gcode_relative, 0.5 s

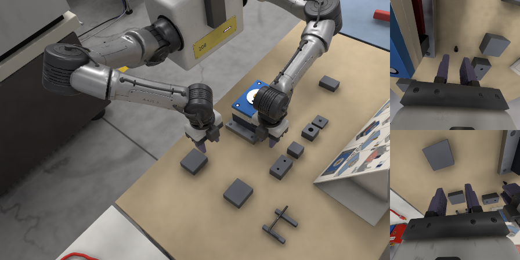R 393 -323 139, 0 0 -100, 0 100 0, 41. L 480 -154 59, -1 0 -100, 99 11 -1, 26. Base. Camera 880 -633 967, -52 30 -80, 65 74 -15

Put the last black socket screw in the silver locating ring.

T2 G91 G1 X0.7 Y-0.1 Z-8.5
